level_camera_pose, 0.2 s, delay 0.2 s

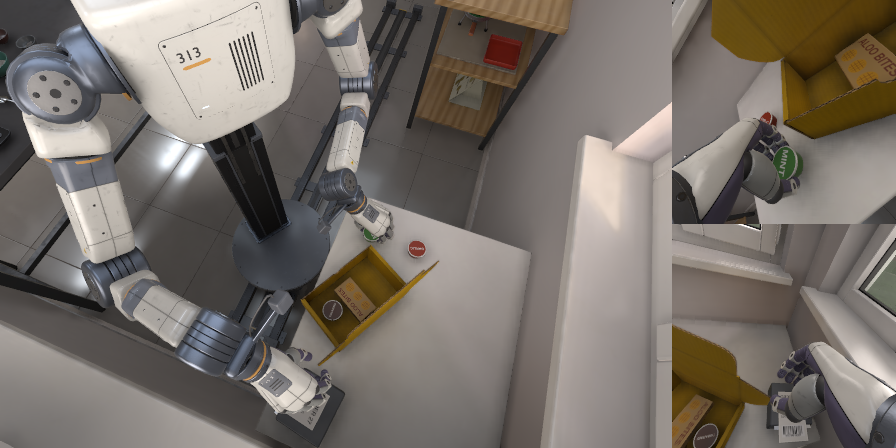R -38 665 14, 27 94 22, 63 0 -77, 26, tips 15 26 124, 21 67 125, 4 68 125, -13 68 122, -28 70 109. L 102 890 366, 7 99 12, -86 0 51, 42, tips 15 -18 124, 21 -75 125, 4 -75 125, -13 -69 122, -28 -71 110. Base. Camera 923, 0 91 41, 100 0 0
R491666254527594522563500423026t500500500i500500500m500500500r500500500l500500500 L526723341507599512414500551042t500500500i500500500m500500500r500500500l500500500 B500500500

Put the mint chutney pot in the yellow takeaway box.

R490666254527594522563500423026t500500499m500499500 L523703337519598507428509569027t500493499i500504499m500504499
